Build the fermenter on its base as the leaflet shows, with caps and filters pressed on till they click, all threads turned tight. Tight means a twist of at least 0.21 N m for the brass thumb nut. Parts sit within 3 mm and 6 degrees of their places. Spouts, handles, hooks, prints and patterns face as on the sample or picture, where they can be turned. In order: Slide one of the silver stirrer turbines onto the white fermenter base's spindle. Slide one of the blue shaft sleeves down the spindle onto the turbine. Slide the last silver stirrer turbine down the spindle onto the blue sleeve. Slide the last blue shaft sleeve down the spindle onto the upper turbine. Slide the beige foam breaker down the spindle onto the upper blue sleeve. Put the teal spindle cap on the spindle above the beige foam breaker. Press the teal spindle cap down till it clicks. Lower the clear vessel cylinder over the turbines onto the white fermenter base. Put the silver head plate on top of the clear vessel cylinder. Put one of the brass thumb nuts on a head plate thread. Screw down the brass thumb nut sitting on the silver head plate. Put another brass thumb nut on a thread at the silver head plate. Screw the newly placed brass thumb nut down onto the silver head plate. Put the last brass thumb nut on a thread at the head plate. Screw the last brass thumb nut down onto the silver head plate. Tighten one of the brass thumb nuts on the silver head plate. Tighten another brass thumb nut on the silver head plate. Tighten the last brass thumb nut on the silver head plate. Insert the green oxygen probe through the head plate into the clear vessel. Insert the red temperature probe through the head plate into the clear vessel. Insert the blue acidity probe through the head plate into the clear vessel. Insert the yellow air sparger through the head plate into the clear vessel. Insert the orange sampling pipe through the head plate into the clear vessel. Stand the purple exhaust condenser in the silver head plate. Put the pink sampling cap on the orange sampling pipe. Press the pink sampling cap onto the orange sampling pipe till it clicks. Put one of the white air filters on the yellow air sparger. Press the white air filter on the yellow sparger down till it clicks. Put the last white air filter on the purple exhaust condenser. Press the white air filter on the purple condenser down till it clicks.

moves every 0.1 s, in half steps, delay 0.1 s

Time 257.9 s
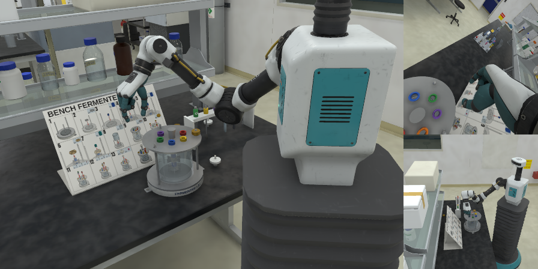C529 R439617497500600500429500430028t515517624i515577625m506543574r490540566l478539559e518615506

B541519485
B536517486
B533516488
B529514489
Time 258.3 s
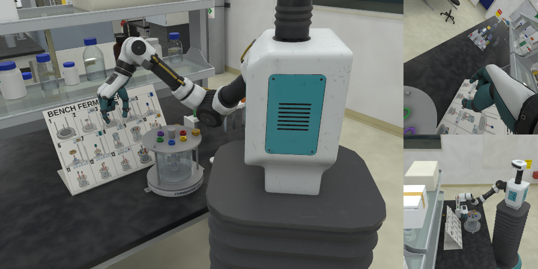C529 R424617496500600500425500433028t515517624i515577625m506543574r490540566l478539559e502615501

B524512491
B520509493
B514506495
B509504497
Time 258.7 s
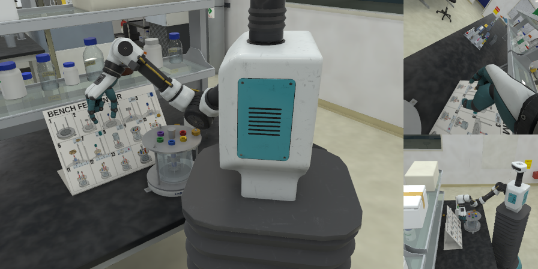C529 R415617495500600500424500435028t515517624i515577625m506543574r490540566l478539559e494615499

hold
hold
hold
R506482510502504499500
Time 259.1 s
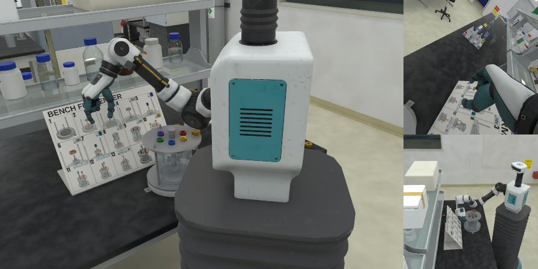C529 R414617495500600500424500435028t515517624i515577625m506543574r490540566l478539559e494615499

R511468526503510498500
R520462549504516495500
R530464568506522491500
R540466588509528488500
